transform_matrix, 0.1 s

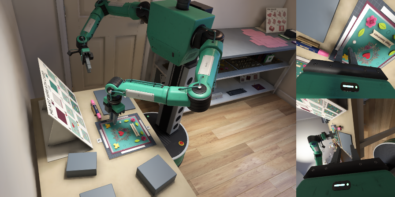R 487 -282 944, 29 85 -44, -15 -41 -90, 31. L 597 113 887, 0 0 -100, -3 100 0, 18. Base. Camera 1092 727 1666, -61 -50 -62, -71 69 14
right matrix: 0.946 -0.149 0.287 0.487 -0.323 -0.411 0.852 -0.282 -0.009 -0.899 -0.437 0.944; gripper: 0.031
left matrix: -1.000 -0.026 0.003 0.597 -0.026 1.000 -0.004 0.113 -0.003 -0.004 -1.000 0.887; gripper: 0.018
base: 0.000 0.000 0.000

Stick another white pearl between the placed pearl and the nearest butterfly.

right matrix: 0.946 -0.148 0.288 0.487 -0.323 -0.412 0.852 -0.282 -0.007 -0.899 -0.438 0.944
left matrix: -1.000 -0.026 0.004 0.597 -0.026 1.000 -0.005 0.113 -0.004 -0.005 -1.000 0.883
